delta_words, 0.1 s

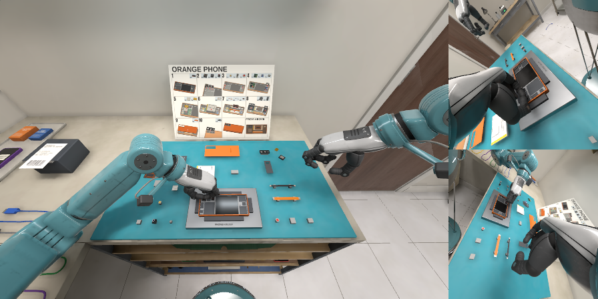R 246 316 234, 0 100 0, -91 0 42, 13, tips 17 27 106, 17 67 108, 6 43 74. L -60 436 220, 1 100 0, -100 1 -9, 0, tips 17 -40 105, 19 -52 107, 7 -43 74. Base. Head 0 46. Camera 467, 0 72 70, 100 0 0

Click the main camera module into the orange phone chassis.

R away 1 tipaway 0 open 1t500500500i499500500m500500500 L left 1 down 3 tipaway 0 open 1t501498498i500502498m499500499 B500500500
